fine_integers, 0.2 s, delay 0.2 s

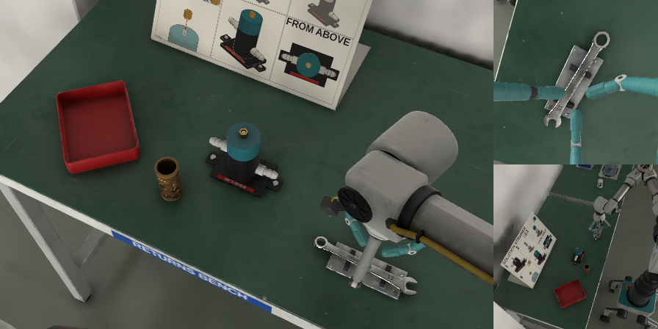R 459 -253 25, 0 0 -100, 100 -5 0, 29, tips 0 -21 167, 18 11 167, -18 11 167. Base. Camera 39 -253 845, 50 26 -83, 45 -89 0
45931,-25269,2491,22777,21585,-7,2934,0,-2112,16726,1839,1068,16735,-1776,1089,16717,0,0,0

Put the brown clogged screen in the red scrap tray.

45790,-21532,8109,22773,21588,-10,5497,0,-3423,17733,2908,1708,17736,-2963,1736,17724,1,-15,-3
